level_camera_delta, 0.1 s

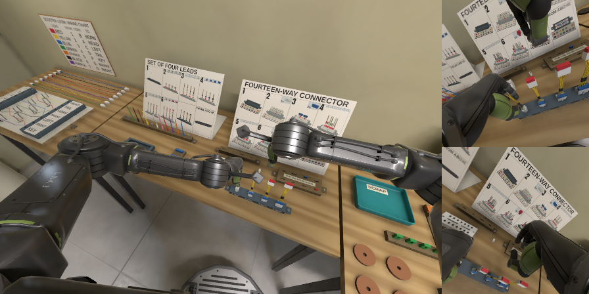R 164 457 346, 0 100 -1, 37 1 93, 7, tips 18 31 106, 18 63 108, 6 44 74, -10 40 66, -22 39 60. L 62 553 326, 19 98 -4, -26 1 -96, 4, tips 15 -33 124, 15 -61 126, 6 -44 74, -10 -40 66, -22 -39 59. Base. Head 6 49. Camera 1427, 0 75 66, 100 0 0

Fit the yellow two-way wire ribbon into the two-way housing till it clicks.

R500500500500500500499t500500500i500499500m500500500r500500500l500500500 L500501499499503498499t500500500i499500500m500500500r500500500l500500500 B500500500
